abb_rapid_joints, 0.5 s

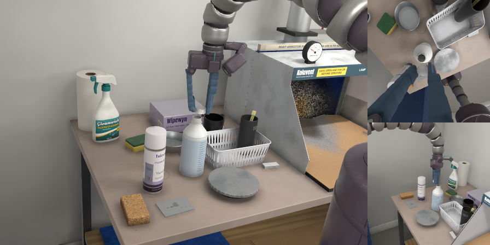R joints -32 22 19 9 -15 24 -160, 677 63 254, 0 0 -100, -34 -94 0, 34. Torso joints 361. Camera -292 635 710, 81 -42 -41, -42 -90 9
MoveAbsJ [-31.9,21.9,19.2,9.4,-15.4,24.2,-159.6], vmax, fine, tool0;
g_MoveTo 34.1;
Set_torso [361.1];

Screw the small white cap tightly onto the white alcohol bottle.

MoveAbsJ [-31.3,22.4,18.7,8.6,-13.7,24.6,-162.1], vmax, fine, tool0;
g_MoveTo 24.5;
